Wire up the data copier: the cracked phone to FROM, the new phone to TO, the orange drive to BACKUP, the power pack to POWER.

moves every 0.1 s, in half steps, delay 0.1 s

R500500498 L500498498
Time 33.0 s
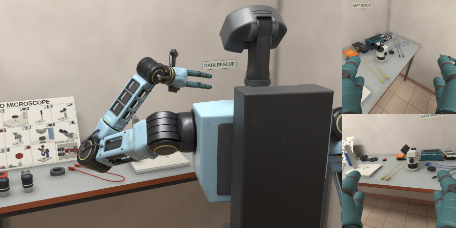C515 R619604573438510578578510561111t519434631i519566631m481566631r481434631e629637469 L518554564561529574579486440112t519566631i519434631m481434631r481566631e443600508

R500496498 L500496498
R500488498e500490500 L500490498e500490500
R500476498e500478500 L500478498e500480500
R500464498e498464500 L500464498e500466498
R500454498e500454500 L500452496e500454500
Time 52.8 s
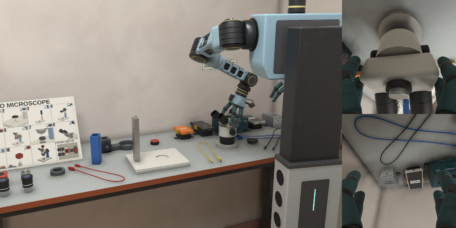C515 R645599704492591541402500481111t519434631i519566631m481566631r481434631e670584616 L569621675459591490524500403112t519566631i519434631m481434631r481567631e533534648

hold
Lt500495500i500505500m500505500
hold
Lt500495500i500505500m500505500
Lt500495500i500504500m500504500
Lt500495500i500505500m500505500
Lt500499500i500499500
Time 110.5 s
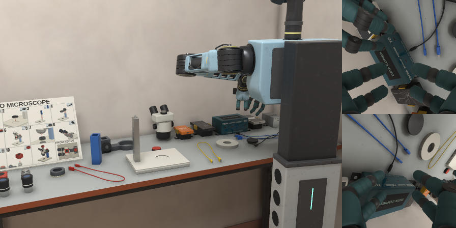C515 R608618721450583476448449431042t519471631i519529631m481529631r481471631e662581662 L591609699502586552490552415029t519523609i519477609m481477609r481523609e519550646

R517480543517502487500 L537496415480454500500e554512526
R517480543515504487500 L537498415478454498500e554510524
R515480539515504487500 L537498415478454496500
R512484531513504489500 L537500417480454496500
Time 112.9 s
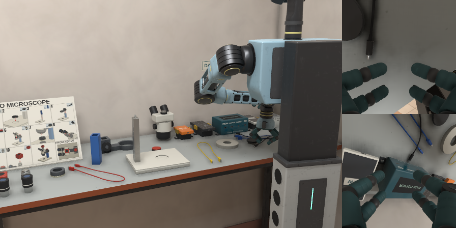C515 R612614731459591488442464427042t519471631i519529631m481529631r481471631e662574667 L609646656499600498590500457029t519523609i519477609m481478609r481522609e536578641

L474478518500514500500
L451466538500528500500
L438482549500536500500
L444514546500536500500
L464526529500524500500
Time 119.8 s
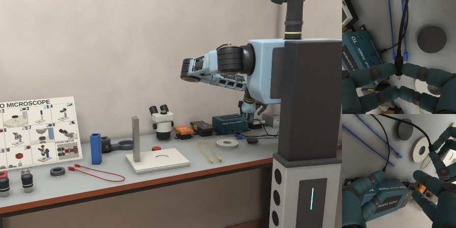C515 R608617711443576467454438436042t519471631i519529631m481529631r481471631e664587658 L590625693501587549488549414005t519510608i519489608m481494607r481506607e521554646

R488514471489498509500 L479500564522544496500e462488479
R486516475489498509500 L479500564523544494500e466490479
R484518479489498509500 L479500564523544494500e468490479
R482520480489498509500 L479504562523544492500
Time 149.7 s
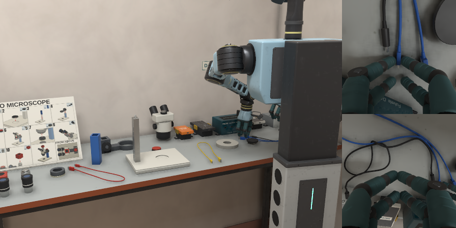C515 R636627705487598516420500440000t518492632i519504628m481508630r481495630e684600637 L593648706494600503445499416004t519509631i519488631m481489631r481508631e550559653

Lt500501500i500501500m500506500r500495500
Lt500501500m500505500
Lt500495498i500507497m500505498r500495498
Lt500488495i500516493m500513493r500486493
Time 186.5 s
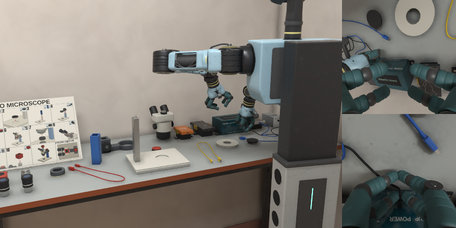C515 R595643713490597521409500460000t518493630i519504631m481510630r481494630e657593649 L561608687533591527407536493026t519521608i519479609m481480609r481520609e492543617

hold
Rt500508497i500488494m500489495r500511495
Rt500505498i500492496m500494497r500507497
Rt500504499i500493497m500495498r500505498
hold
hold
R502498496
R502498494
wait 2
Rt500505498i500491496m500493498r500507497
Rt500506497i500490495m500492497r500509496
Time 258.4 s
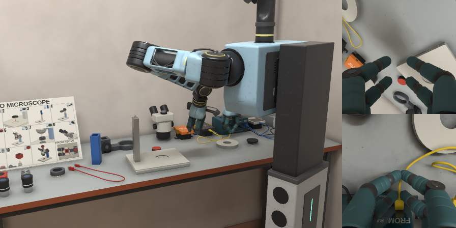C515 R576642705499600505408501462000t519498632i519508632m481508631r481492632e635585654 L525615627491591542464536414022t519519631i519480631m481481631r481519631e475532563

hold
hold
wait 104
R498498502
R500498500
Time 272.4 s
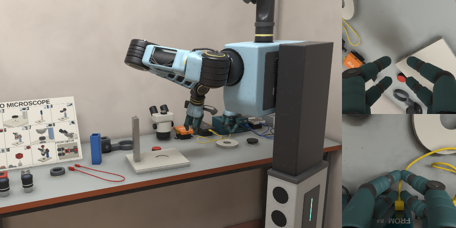C515 R576641704499600506408501462000t519495631i519508631m481509631r481491631e637584653 L519612625490591539460532414022t519519631i519480631m481481631r481519631e473528558

R508446481514500505500m500509500r500491500 L397432456486520519500
R510432471525500512500 L393430453486522519500e481444408
R502430456533496517500m500503500r500497500 L393430453486522521500
R486432445533492517500 L393428453488522521500
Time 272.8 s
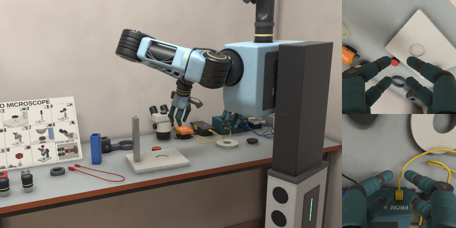C515 R576631700492598519408500461017t519483632i519517631m481517631r481483631e645582651 L500599617484593534445520419022t519519631i519480631m481481631r481519631e469519543

R465442441525486512500 L391430453488522523500
R449452442517482509500 L391430453488524523500
R438462443510480505500 L389430453488524523500
R434464445508480505500 L393432453490524523500e505490412
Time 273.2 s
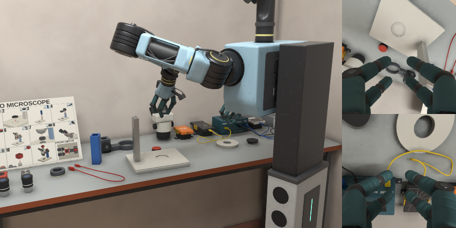C515 R568623691485595528412500453017t519483632i519517631m481517631r481483631e648582650 L482588610477592532433509427022t519519631i519480631m481481631r481519631e467516526

R434464445508480505500 L411442459492520521500
R434464443507480507500 L432456468495514518500
R436466443507480507500 L459472481
R434466445507480507500 L481486490498504506500
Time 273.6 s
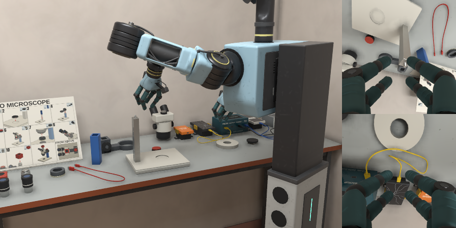C515 R557617682479593530418500443017t519483632i519517631m481517631r481483631e642584651 L472581605472591531427501432022t519519631i519480631m481481631r481519631e468515516

R436466447507480507500
R436466447507480507500
R448470454505482506500
R461476463504486504500
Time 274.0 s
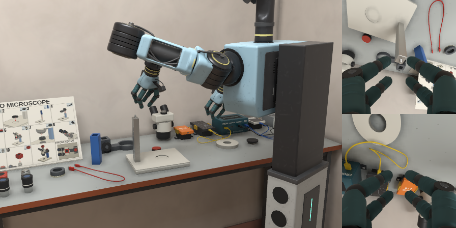C515 R548613675474591531424500436017t519483632i519517631m481517631r481483631e635586652 L471581605472591531426500433022t519519631i519480631m481481631r481519631e468515515

R478486478
R489492489
hold
hold
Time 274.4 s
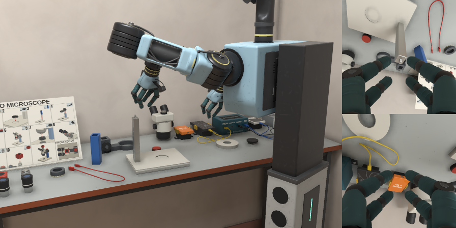C515 R545611672472591531426500433017t519483632i519517631m481517631r481483631e632587652 L471581605471591531426500433022t519519631i519480631m481481631r481519631e468515515

hold
hold
hold
R504500500
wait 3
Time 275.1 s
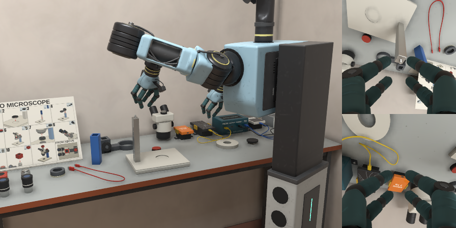C515 R545611672472591531426500433017t519483632i519517631m481517631r481483631e632587652 L471581605472591531426500433022t519519631i519480631m481481631r481519631e468515515

hold
B502502500
B507510500
B514521500
B521532500
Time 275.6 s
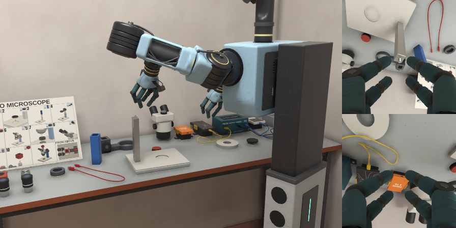C515 R542611672471591531426499433017t519483632i519517631m481517631r481483631e628587652 L468580605471591531426499433022t519519631i519480631m481481631r481519631e464515515

B528541500
L492502495 B533549501
B536554501
B537556500
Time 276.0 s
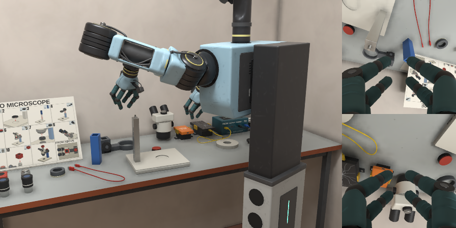C515 R514611668472591531426500433017t519483632i519517631m481517631r481483631e605587648 L440581600472591531426500432022t519519631i519480631m481481631r481519631e441515511

B537555500
B535552500
B532547501
B527539500
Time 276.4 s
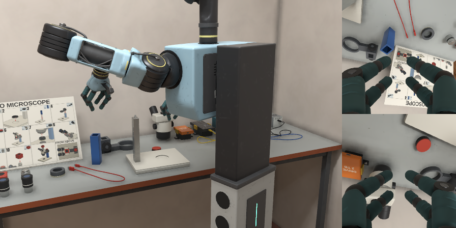C515 R489611663472591531426500433017t519483632i519517631m481517631r481483631e579587644 L415581596472591531426500433022t519519631i519480631m481481631r481519631e416515507

B520530500
B513520500
hold
hold
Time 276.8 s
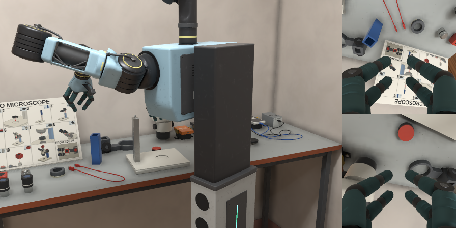C515 R480611662472591531426500433017t519483632i519517631m481517631r481483631e569587643 L407581595472591531426500432022t519519631i519480631m481481631r481519631e405515505

hold
hold
hold
hold
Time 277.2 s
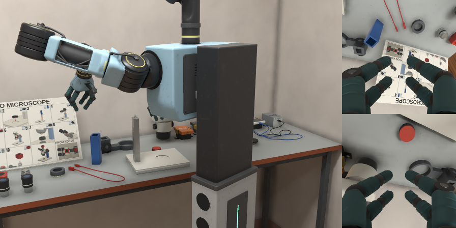C515 R482611663472591531426500433017t519483632i519517631m481517631r481483631e569587643 L408581595471591531426500433022t519519631i519480631m481481631r481519631e405515505

hold
hold
hold
hold
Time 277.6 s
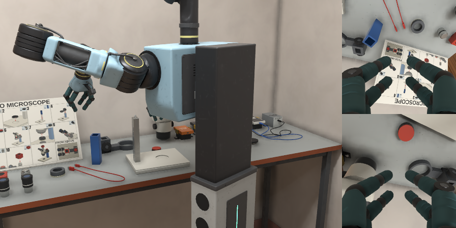C515 R481611662472591531426500433017t519483632i519517631m481517631r481483631e569587643 L408581595471591531426500433022t519519631i519480631m481481631r481519631e405515505

hold
hold
L496522506498496498500t500512500i500489500m500488500r500512500
L491546515495490494500
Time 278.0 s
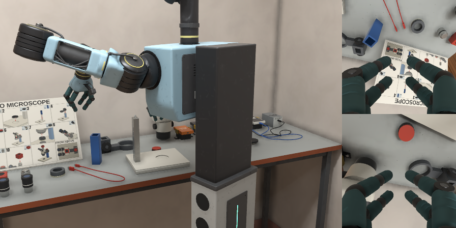C515 R481611662472591531426500433017t519483632i519517631m481517631r481483631e569587643 L407583595472591530427500432033t519525631i519476631m481476632r481524631e405515506

L482576527489484489500t500509500
L475596536487480487500e484538577
L473610540487478485500e485548583
L473616540487478485500e491550588
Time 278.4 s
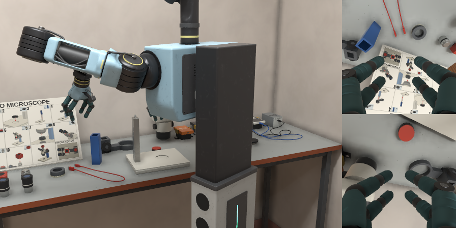C515 R481611663472591531426500433017t519483632i519517631m481517631r481483631e569587643 L404596600475594522434500425044t519530631i519470631m481469631r481531631e403520517

L473616538487476483500
L473616540487476483500
L471616540489476483500
L471616540489478483500
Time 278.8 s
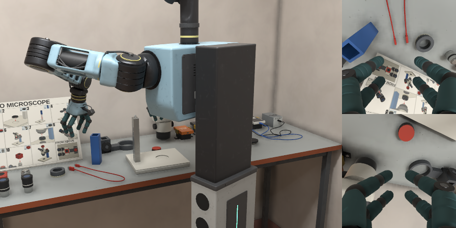C515 R481611662472591531426500433017t519483632i519517631m481517631r481483631e569587643 L399615607483598511444500417045t519530631i519470631m481469631r481531631e403529531

L471616538491478483500
L473614534491478483500
L480598526495482488500e527574562
L489576517497488492500e525558544
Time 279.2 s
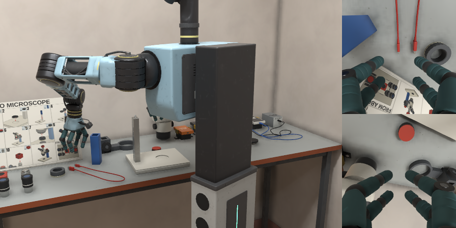C515 R481611663472591531426500433017t519483632i519517631m481517631r481483631e569587643 L395635613492600503456499410045t519530631i519470631m481469631r481531631e406542543

L495546508e516534525
Le509516515
hold
hold
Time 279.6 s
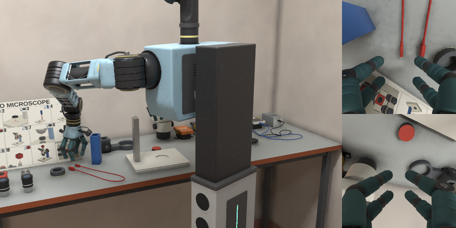C515 R481611662472591531426500433017t519483632i519517631m481517631r481483631e569587643 L394640614493600503457500410045t519530631i519470631m481469631r481531631e408546546

hold
L496508498t500495500i500505500m500505500r500495500
L494516496
L493526493500502500500t500495500i500505500m500506500r500495500
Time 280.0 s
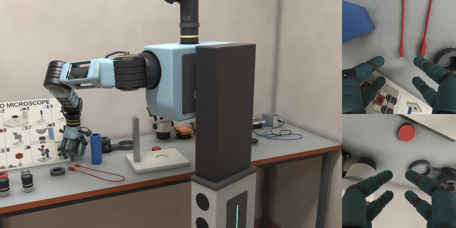C515 R481611662472591531426500433017t519483632i519517631m481517631r481483631e569587643 L394641614493600503457500410039t519527631i519472631m481472631r481528631e408547547

L492528495t500495500i500505500m500506500r500495500
L496532496500504500500t500495500i500506500m500506500r500495500
L498532498t500495500i500506500m500506500r500495500
L502526498t500495500i500506500m500506500r500495500
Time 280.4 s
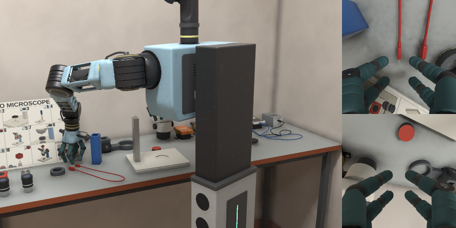C515 R481611662472591531426500433017t519483632i519517631m481517631r481483631e569587643 L393647613494600503455500411025t519520631i519479631m481479631r481522631e410551548

L502518498t500495500i500506500m500506500r500495500
L502510498t500495500i500506500m500506500r500495500
Lt500495500i500506500m500506500r500495500
Lt500495500i500506500m500506500r500495500
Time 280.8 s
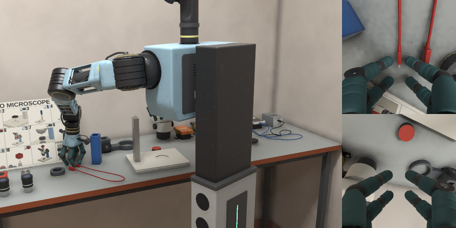C515 R481611662472591531426500433017t519483632i519517631m481517631r481483631e569587643 L393649613493600503455500411012t519514631i519486631m481486631r481516631e410552548

Lt500495500i500506500m500506500r500495500
Lt500495500i500506500m500506500r500495500
Lt500495500i500506500m500506500r500495500
Lt500499500i500501500m500505500r500495500
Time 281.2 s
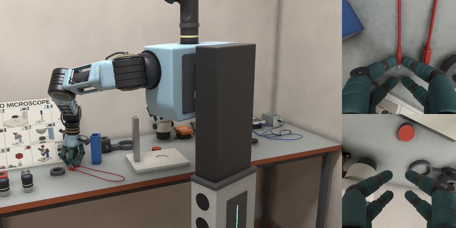C515 R481611662472591531426500433017t519483632i519517631m481517631r481483631e569587643 L393649613493600503455500411004t519510632i519490632m481492631r481511631e410552548

Lr500495500
Lr500495500
Lt500495498i500508497m500506497r500496498
Lt500489495i500517492m500515492r500487493
Lt500484492i500524487m500523487r500480488
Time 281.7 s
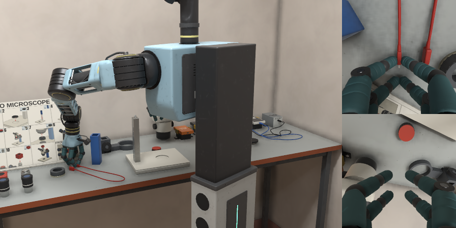C515 R481611662472591531426500433017t519483632i519517631m481517631r481483631e569587643 L393649613493600503455500411002t519509631i519491632m481495631r481507631e410552548

Lt500483492i500525486m500523486r500478487
Li500525486
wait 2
R490488479494498505500t500491499i500509500m500508500r500492500 L502476494502500498500
R475476456485496511500 L505450490504502498500
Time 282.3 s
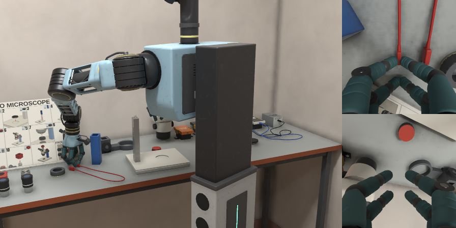C515 R481611662471591530426499433021t519481631i519518631m481518631r481481631e569587643 L393648613494600503455500411000t519508631i519492631m481496631r481507630e410552548

R458460428474494518500t500493500i500507500m500507500r500493500 L510418481510504495500
R445450407468492523500 L517400469517506491500e458434420
R438444397464490527500 L521390458521508488500e458430402
R436442393462488527500 L526388450523508486500
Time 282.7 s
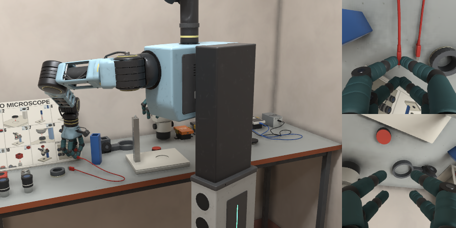C515 R473604649460591515430480432035t519474631i519525631m481525631r481475631e562590641 L395634610497599511453508412000t519508631i519492631m481496631r481507630e404542537

R436442395460488527500 L528388448523510486500
R438442395460488527500 L530388446523510484500
R438444395460488527500 L530388448523510484500
R438444395460486527500 L530388448523510484500e503472388
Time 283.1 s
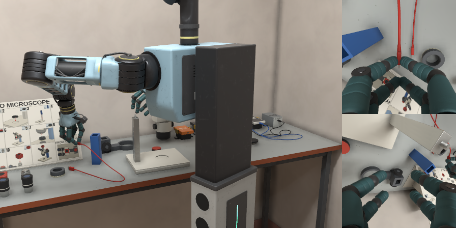C515 R462594631447584492439455435035t519474631i519525631m481525631r481475631e552594637 L399616602506597524450524417000t519508631i519492631m481496631r481507630e400535517

R436444395460486527500e441518455 L530388448521510484500
R436446397460486527500e442518451 L530392450521510484500
R432456396460486525500e444520445 L527408458517510485500
R428470396460484525500 L521430468513508489500
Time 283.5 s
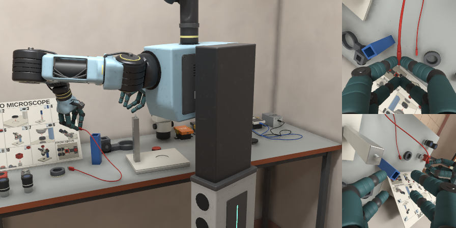C515 R451585614437572470452434443035t519474631i519525631m481525631r481475631e542597630 L404598594515592536448538423000t519508631i519492631m481496631r481507630e402532500

R420492401460484525500 L514458481
R415514407460484527500 L507478491504502496500
R411534413460486525500
R412546419464486525500
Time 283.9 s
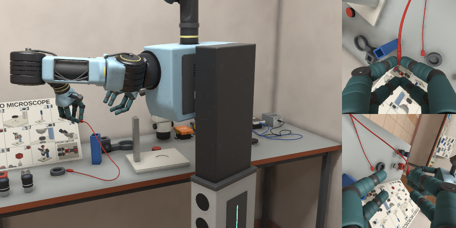C515 R436586597432554450467417456035t519474631i519525631m481525631r481475631e536600620 L405593592518590539448542426000t519508631i519492631m481496631r481507630e404532495

R425546434474490518500
R444538449485496511500e477506456
R468524471
hold
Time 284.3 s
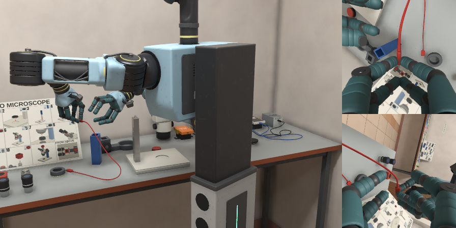C515 R425592587431542441475410465035t519474631i519525631m481525631r481475631e532601612 L405593591518590539448542426000t519508631i519492631m481496631r481507630e404532495

hold
R502500500
hold
hold
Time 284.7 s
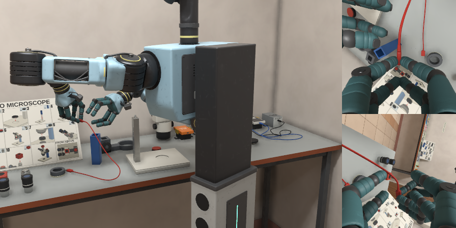C515 R425592587431542441475410465035t519474631i519525631m481525631r481475631e532601612 L405593592518590539448542426000t519508631i519492631m481496631r481507630e404532495

hold
hold
R494506496500500502500t500506500i500495500m500495500r500505500
R485512489500498504500
R477516486t500506500i500495500m500495500r500505500
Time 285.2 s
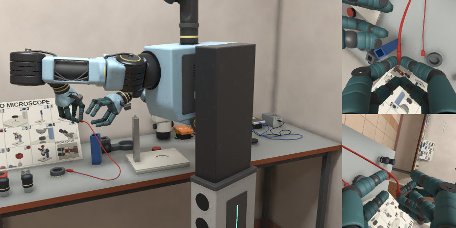C515 R424593586431541441476409465028t519478631i519522631m481522631r481478631e532601611 L405593592518590539448542426000t519508631i519492631m481496631r481507630e404532495

R473516486500498504500t500506500i500495500m500495500r500505500
R477514488t500506500i500495500m500495500r500505500
R483508491t500506500i500495500m500495500r500505500
R490504495t500506500i500495500m500495500r500505500
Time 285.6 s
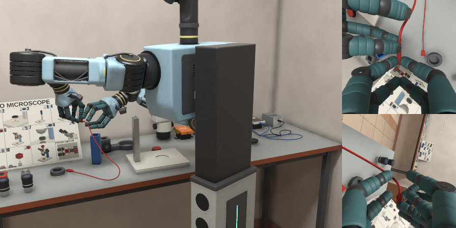C515 R419596584431540440478409465014t519486631i519516631m481516631r481484631e529600610 L405593592518590539448542426000t519508631i519492631m481496631r481507630e404532495

Rt500506500i500495500m500495500r500505500
Rt500506500i500495500m500495500r500505500
Rt500506500i500495500m500495500r500505500
Rt500506500i500495500m500495500r500505500
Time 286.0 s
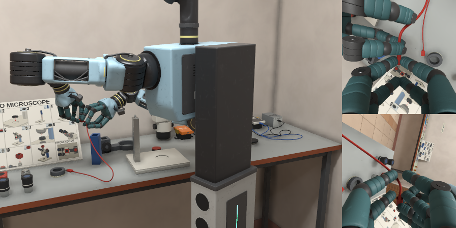C515 R418596584430540440478409465001t519493632i519511631m481511631r481489631e528600610 L405593592518590539448542426000t519508631i519492631m481496631r481507630e404532495

Rt500506500i500495500m500495500r500505500
Rt500506499i500495500m500499500r500505500
Ri500494500r500501500
Ri500493499m500500499r500500499 Lt500485493i500526485
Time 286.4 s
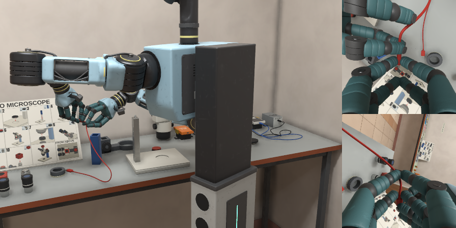C515 R418596584430540440477409465000t519496632i519509632m481511632r481492632e528600610 L405593592518590539448542426000t519508631i519492631m481496631r481507630e404532495

Ri500492499
Rt500505498i500493497m500495498r500506498
Rt500509496i500488494m500490496r500511496
Rt500512494i500483491m500485494r500516493
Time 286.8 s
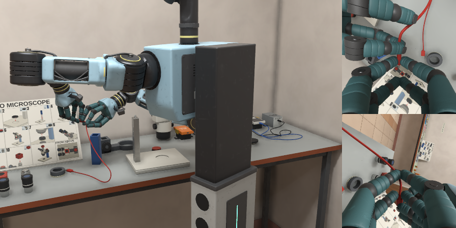C515 R418596584430540440477409465000t519496632i519508633m481510631r481493631e528600610 L405593592519590539448542426000t519508631i519492631m481496631r481507630e404532495

Rt500513493i500482490m500484493r500516492
hold
Rt500512494
R504496500
hold
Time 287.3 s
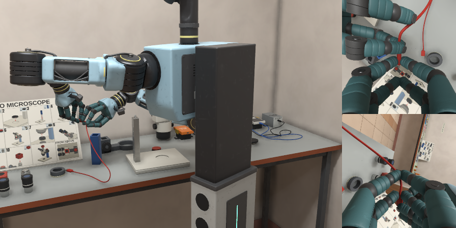C515 R418596584430540440477409465000t519497632i519508632m481509631r481493631e528600610 L405593592519590539448542426000t519508631i519492631m481496631r481507630e404532495

hold
hold
L504500500t500488495i500520490m500517490r500484491
Lt500496498i500507497m500506497r500494497
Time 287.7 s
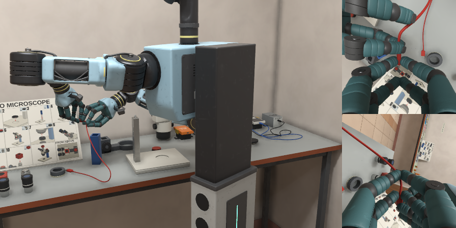C515 R418596584430540440477409465000t519497632i519508632m481509631r481493631e528600610 L405593592519590539448542426001t519508631i519492631m481496631r481507630e404532495

Lt500501500i500499500m500499500r500501500
Lt500503500i500497500m500497500r500503500
Lt500505500i500495500m500495500r500505500
Lt500514500i500486499m500484500r500512500
